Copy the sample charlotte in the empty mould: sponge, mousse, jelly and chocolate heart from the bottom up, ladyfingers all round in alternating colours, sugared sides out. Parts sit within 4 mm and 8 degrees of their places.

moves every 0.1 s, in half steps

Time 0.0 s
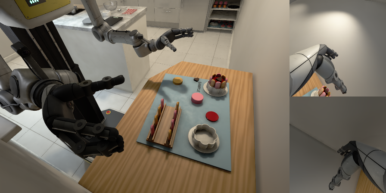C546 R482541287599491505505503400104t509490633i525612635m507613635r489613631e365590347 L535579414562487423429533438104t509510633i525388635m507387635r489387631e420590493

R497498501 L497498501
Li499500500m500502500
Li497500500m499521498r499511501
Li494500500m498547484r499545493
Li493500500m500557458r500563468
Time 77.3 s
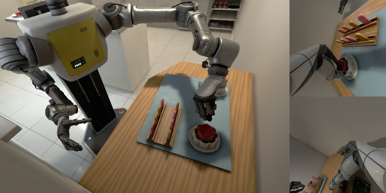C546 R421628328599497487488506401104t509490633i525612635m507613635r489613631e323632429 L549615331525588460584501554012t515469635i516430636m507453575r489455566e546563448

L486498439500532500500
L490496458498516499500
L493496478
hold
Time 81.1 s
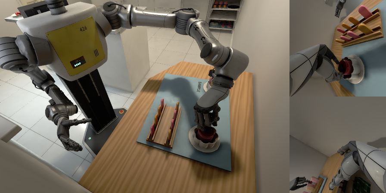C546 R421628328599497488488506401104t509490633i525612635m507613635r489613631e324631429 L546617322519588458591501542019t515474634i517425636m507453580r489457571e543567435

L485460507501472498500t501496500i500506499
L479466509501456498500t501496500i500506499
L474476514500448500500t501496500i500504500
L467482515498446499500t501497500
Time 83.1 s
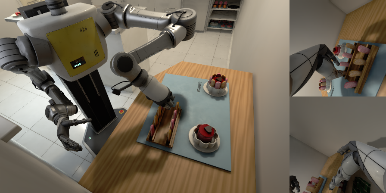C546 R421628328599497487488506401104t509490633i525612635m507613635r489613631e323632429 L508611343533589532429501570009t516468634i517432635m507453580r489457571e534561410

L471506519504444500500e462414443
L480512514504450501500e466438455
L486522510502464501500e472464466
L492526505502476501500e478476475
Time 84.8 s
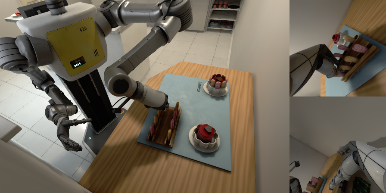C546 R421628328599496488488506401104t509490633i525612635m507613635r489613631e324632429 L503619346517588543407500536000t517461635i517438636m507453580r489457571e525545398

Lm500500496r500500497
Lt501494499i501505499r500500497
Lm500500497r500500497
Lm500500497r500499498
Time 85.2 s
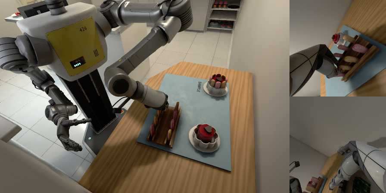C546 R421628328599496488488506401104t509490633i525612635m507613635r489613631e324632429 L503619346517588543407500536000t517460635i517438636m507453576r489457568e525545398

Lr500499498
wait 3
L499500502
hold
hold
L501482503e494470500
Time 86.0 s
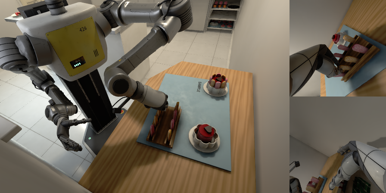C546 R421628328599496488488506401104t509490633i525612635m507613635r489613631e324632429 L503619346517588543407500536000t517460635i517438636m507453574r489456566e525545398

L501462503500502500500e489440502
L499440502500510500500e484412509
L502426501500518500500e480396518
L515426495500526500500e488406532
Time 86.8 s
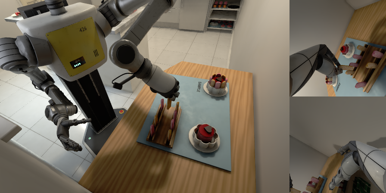C546 R421628328599496488488506401104t509490633i525612635m507613635r489613631e323632428 L514598341530588537423499564000t517460635i517438636m507453574r489456566e525519409

L586496464498534499500e542530548
L588502465497534501500e540534547
L582512469497534501500e533530542
L564528477498534499500
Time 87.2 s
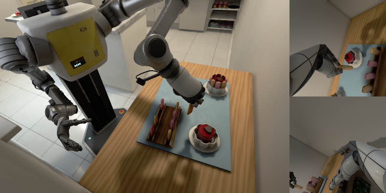C546 R421628328599497488488506401104t509490633i525612635m507613635r489613631e323632429 L531598334536588529439499579000t517460635i517438636m507453574r489456566e532525419

L542542484498532499500
L524546492498522499500
L510540497498510499500
L502522501
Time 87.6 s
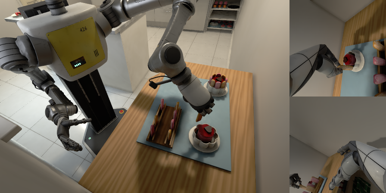C546 R421628328599497488488506401104t509490633i525612635m507613635r489613631e323632429 L540607331542588522456499590000t517460635i517438636m507453574r489456566e536532422

hold
hold
hold
hold
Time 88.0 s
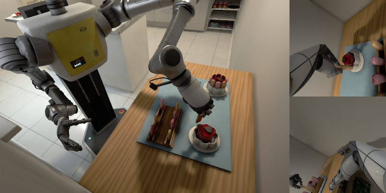C546 R421628328599497488488506401104t509490633i525612635m507613635r489613631e323632429 L540608331542588521456500590000t517460635i517438636m507453574r489456566e536533422

L502502490494502498500
L504506482491504496500
L503512486493504497500
L501516492
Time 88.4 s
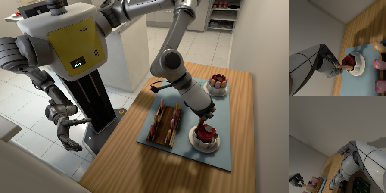C546 R421628328599497488488506401104t509490633i525612635m507613635r489613631e323632429 L541611327544588516458504591000t517460635i517438636m507453574r489456566e537535422

L500518496504500501500
L501518498509500504500
L500518500507500503500e495504485
L497520501e497506490
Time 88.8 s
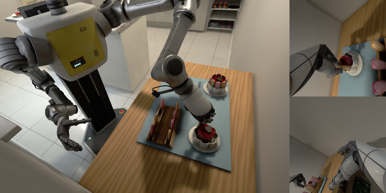C546 R421628328599497488488506401104t509490633i525612635m507613635r489613631e324632429 L541615327542588520458499591000t517460635i517438636m507453574r489456566e536537419

L497522501498500499500
L497518503494500498500
L497510503
hold
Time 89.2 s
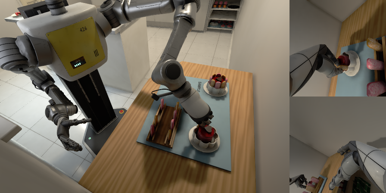C546 R421628328599497488488506401104t509490633i525612635m507613635r489613631e323632429 L541619327543588518458502591000t517460635i517438636m507453574r489456566e537540419

hold
hold
hold
Lt500498499i500503499
Lt500501500i500501500
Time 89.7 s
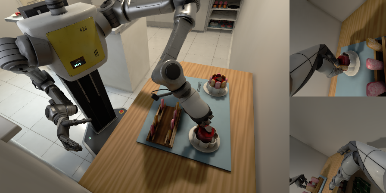C546 R421628328599497488488506401104t509490633i525612635m507613635r489613631e324632429 L541619327543588518458502591000t517460635i517438636m507453574r489456566e537540419

Li500499500
hold
Lt500501500i500498500
hold
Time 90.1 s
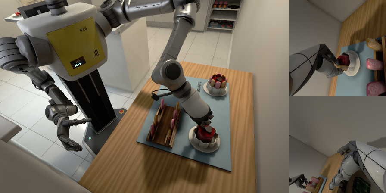C546 R421628328599497488488506401104t509490633i525612635m507613635r489613631e324632429 L541619327543588518458502591001t516462635i517436636m507453574r489456566e537540419

Lt500503500i500496500
Li500498500m500500502r500500502
Lr500501504
Lm500500502r500501504
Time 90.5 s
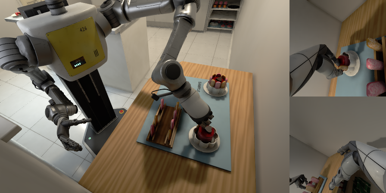C546 R421628328599497488488506401104t509490633i525612635m507613635r489613631e324632429 L541619327543588518458502591005t516465635i517434636m507453576r489456568e537540419

Lm500500502
Lm500500502r500500502
Lm500500502
Lm500500502
Lm500500502
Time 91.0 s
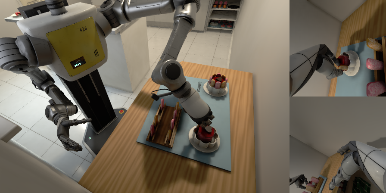C546 R421628328599497488488506401104t509490633i525612635m507613635r489613631e324632429 L541619327543588518458502591005t516465635i517434636m507453579r489457571e537540419

L499490502500504500500
L500474500500510500500
L502470501500522500500t500502499i499498499
L502476501500538500500t499505499i499495499
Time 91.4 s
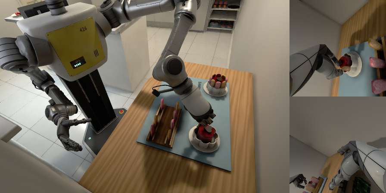C546 R421628328599496488488506401104t509490633i525612635m507613635r489613631e324632429 L541615327544588516463502593005t516465635i517434636m507453580r489457571e537538422

L502484501500550500500t499508500i499492500e517492551
L504490500499556502500t498510500i499490500e515492551
L506496500499556502500t499507500e512492547
L506498500500556500500
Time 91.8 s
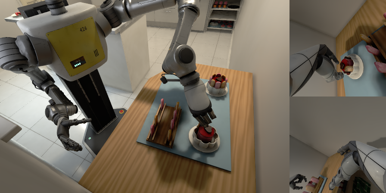C546 R421628328599497488488506401104t509490633i525612635m507613635r489613631e323632429 L542613326547588499500501600019t514474634i516425635m507453580r489457571e540536432

L507496498500558500500i500499500
L508500496499558502500
L508502496499558502500
L507502494499556502500
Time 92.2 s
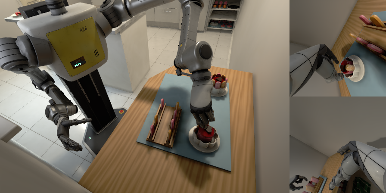C546 R421628328599497488488506401104t509490633i525612635m507613635r489613631e323632429 L544614324541588478546501589022t514476634i516422635m507453580r489457571e539529435

L508502495500556500500e436402419
L511498493498554499500e439432411
L508500496500554500500e465484434
L507508498502552501500e493528457
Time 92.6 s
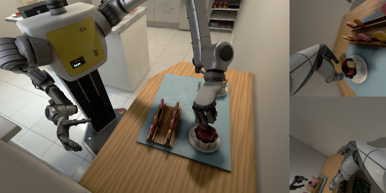C546 R420628328599496487488506401104t509490633i525612635m507613635r489613631e324632429 L546614322529588462578501562022t514476634i516422635m507453580r489457571e529517420

L506516500502546501500e507546470
L504520501502534501500e513550481
L499516502502520501500e512540492
L497506501
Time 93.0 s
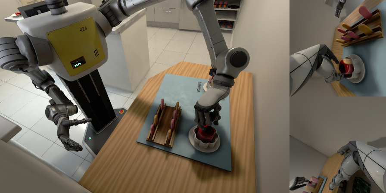C546 R421628328599497488488506401104t509490633i525612635m507613635r489613631e324632429 L547617322519588457591500541022t514476634i516422635m507453580r489457571e531525417

hold
hold
hold
hold
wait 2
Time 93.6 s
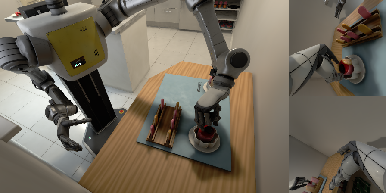C546 R421628328599497488488506401104t509490633i525612635m507613635r489613631e324632429 L547618322518588457592501539022t514476634i516422635m507453580r489457571e531526417

L498496499
hold
hold
hold
L497506501t500498500i500502500
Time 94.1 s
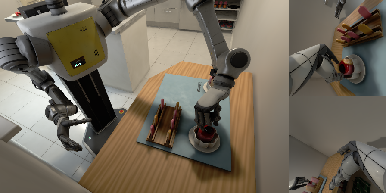C546 R421628328599497488488506401104t509490633i525612635m507613635r489613631e324632429 L547618321518588457592501539022t514476634i516423635m507453580r489457571e531526416

L497512501t500495500i500503500m500500499r500500499
L498510499t500499500i500500501m499500500r499500500e506516502
Lt501497500i500503500r499500500
L499498502t501496500i500505500m500500501r500500501
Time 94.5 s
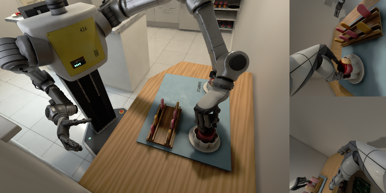C546 R421628328599497488488506401104t509490633i525612635m507613635r489613631e323632429 L547620321518588457592501539018t515473634i516425636m506453580r489457571e532528417

Li500506500r501500500
Lt501496500i500505500
L497498501t500497500i500506500
Lt500500499i500503499
Lt500497499i501505498m500500498r500500498
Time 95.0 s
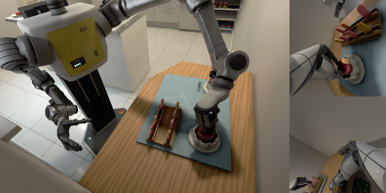C546 R421628328599497488488506401104t509490633i525612635m507613635r489613631e323632429 L547620321518588457592501539012t515470634i516430636m507453580r490457571e532528417

Lt500496499m500500496r500500497
Lt500494499i500504499r500500497
Lm500500497r500500497
Lm500500497r500499498
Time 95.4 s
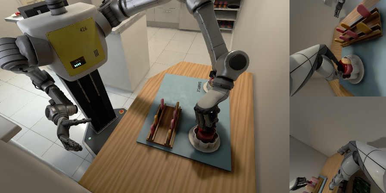C546 R421628328599497488488506401104t509490633i525612635m507613635r489613631e324632429 L547620321518588457592501539011t515469634i516431635m507453576r490457568e532528417

Lt500495499r500499498
hold
hold
L497496501
L498494499e503506503
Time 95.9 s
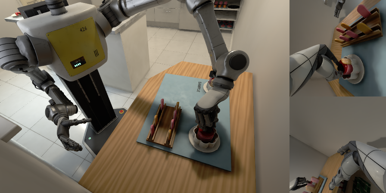C546 R421628328599497488488506401104t509490633i525612635m507613635r489613631e324632429 L547619321518588457592501539011t515469634i516431635m507453574r490456566e532528417

L497494497e505510504
L495498496e505512504
Le506512502
L496502499t499500500i500502500
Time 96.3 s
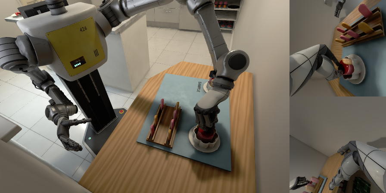C546 R421628328599497488488506401104t509490633i525612635m507613635r489613631e324632429 L546619321518588457592500539006t516466633i517434635m507453574r490456566e533529418

hold
L497502501t499499500
Li501502500
Lt500498500
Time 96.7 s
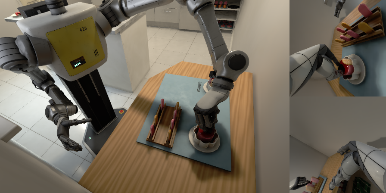C546 R421628328599496488488506401104t509490633i525612635m507613635r489613631e324632429 L546619321518588457592500539006t516466633i517434635m507453574r490456566e534530418

Lt500498500i500503499
L499498502t500499500i500501499m500500501r500500501e503508503
Lt499501500i499498500m500501503r500501504e506512507
L499496502t499506501i499493501m500500506r500501505
